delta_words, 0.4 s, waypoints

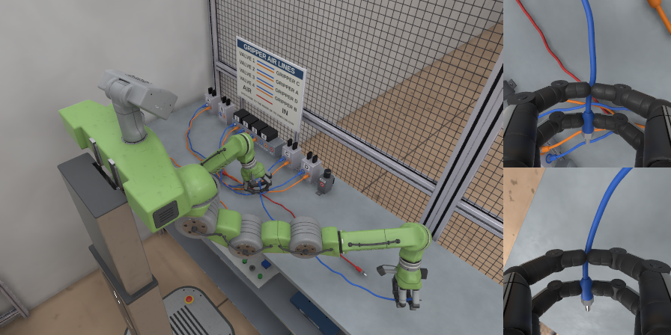R 482 1108 577, 6 95 -29, 12 28 95, 0, tips 19 -7 129, 18 7 131, -18 10 128, -18 -12 129. L 47 1108 1065, 33 95 1, -94 33 -5, 0, tips 18 10 130, 18 -4 130, -18 -9 129, -18 13 128. Base. Camera 1217, 0 68 73, 100 -1 0

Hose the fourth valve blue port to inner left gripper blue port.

R left 1 up 1 away 1 tipaway 0t500519485i500469471m500471478r500530478 L away 1 tipaway 0t501480484i500530472m500527478r500471479 B502514500
